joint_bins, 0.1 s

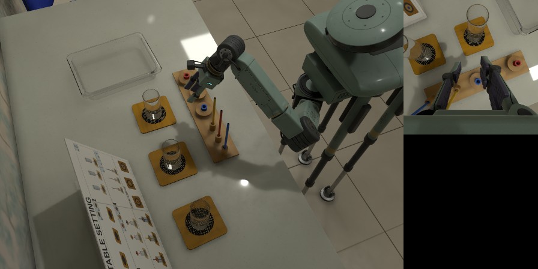R joints -51 119 50 90 71 100 -33, 710 -66 1215, 44 -20 -88, -38 -93 2, 41. Torso joints 598. Base. Camera 991 685 2236, -21 -48 -85, -93 37 2

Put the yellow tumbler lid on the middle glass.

134 130 131 134 125 128 116 87 128 128 128 128
